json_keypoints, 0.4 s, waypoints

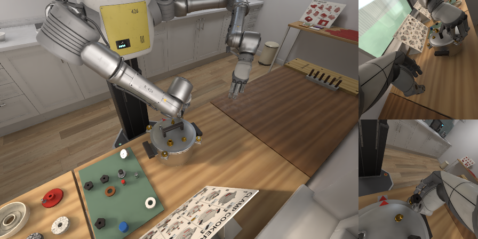R 497 35 158, 0 -1 -100, -63 78 -1, 25, tips 15 30 134, 26 71 135, 6 70 134, -11 43 66. L 603 270 232, 0 0 -100, -57 82 0, 32, tips 15 -27 135, 26 -74 136, 7 -75 136, -11 -43 71. Base. Camera 956 -342 703, -55 44 -71, 61 79 2
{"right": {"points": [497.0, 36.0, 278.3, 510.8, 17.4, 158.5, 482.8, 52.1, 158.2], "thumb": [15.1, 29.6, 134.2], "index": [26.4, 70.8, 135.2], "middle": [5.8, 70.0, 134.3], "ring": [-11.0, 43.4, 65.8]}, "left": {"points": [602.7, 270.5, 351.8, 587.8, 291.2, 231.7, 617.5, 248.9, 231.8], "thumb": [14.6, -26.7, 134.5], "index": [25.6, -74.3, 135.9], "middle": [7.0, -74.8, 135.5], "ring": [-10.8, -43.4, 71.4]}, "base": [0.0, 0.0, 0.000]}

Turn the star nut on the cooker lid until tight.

{"right": {"points": [496.5, 35.0, 279.8, 492.4, 21.5, 159.7, 499.8, 50.2, 159.8], "thumb": [17.1, 57.7, 124.1], "index": [24.0, 56.8, 131.2], "middle": [5.7, 60.0, 130.3], "ring": [-11.0, 45.3, 60.9]}, "left": {"points": [602.7, 270.8, 351.6, 587.8, 291.5, 231.6, 617.4, 249.3, 231.7], "thumb": [14.4, -26.8, 134.5], "middle": [7.0, -74.7, 135.5], "ring": [-10.8, -43.4, 71.5]}, "base": [-0.1, -0.1, 0.000]}
